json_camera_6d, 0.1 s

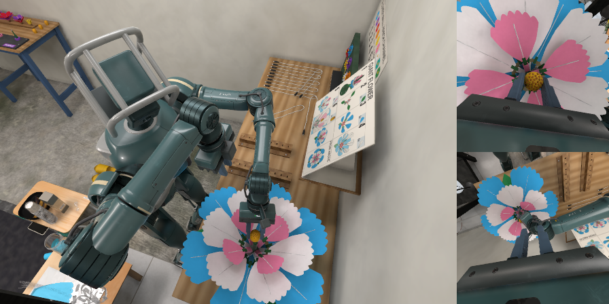R -8 39 663, 23 53 82, 37 -82 43, 20. L 90 277 849, -1 87 49, -100 -5 7, 33. Base. Camera 1877, -3 -59 -81
{"right": {"position": [-0.008, 0.039, 0.663], "rotation": [-0.899, -0.210, 0.384, 0.375, -0.824, 0.425], "gripper": 0.020}, "left": {"position": [0.090, 0.277, 0.849], "rotation": [-0.082, 0.484, -0.871, -0.997, -0.050, 0.066], "gripper": 0.033}, "base": [0.000, 0.000, 0.000]}

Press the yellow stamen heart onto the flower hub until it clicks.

{"right": {"position": [-0.008, 0.039, 0.663], "rotation": [-0.899, -0.210, 0.384, 0.374, -0.824, 0.425], "gripper": 0.020}, "left": {"position": [0.092, 0.290, 0.855], "rotation": [-0.068, 0.478, -0.876, -0.998, -0.032, 0.060], "gripper": 0.000}, "base": [0.000, 0.000, 0.000]}
